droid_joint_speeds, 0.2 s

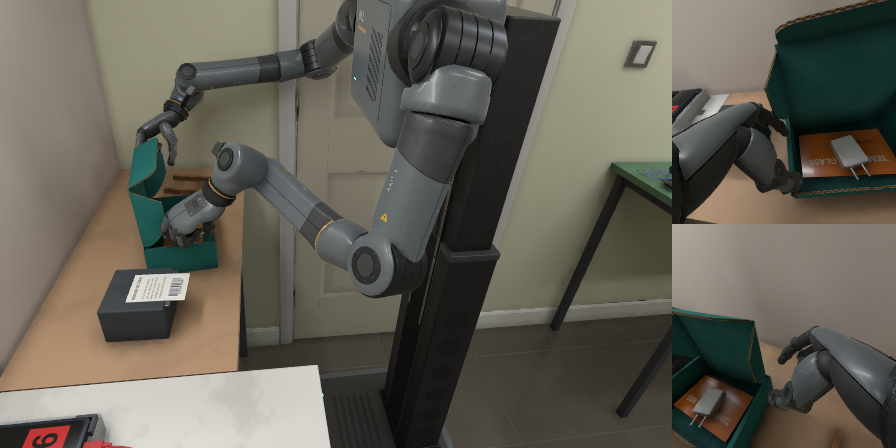R joints 12 58 -18 88 101 -49 -5, 567 -306 146, -12 62 -77, 98 20 1, 25, tips 17 18 124, 26 75 125, 6 44 75, -13 40 67. L joints 11 18 -58 105 -12 -75 99, 467 -36 96, 6 -39 -92, -91 -41 11, 39, tips 17 -8 123, 27 -84 125, 6 -44 75, -13 -40 67. Torso joints 829. Base. Camera 328 766 626, -18 -83 -53, -98 17 6

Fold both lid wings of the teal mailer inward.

[0.02, -0.07, 0.08, -0.06, 0.09, -0.02, -0.16, 0.73, 0.000, 0.000, 0.000, 0.000, 0.000, 0.000, 0.000, 0.000, 0.000, 0.000, 0.000, 0.000, 0.01, 0.06, 0.01, 0.02, 0.07, 0.09, -0.09, 0.66, -0.001, -0.018, 0.000, -0.005, 0.015, 0.000, 0.000, 0.000, 0.000, 0.000, 0.000, 0.000, 0.000, 0.000, 0.000, 0.00]
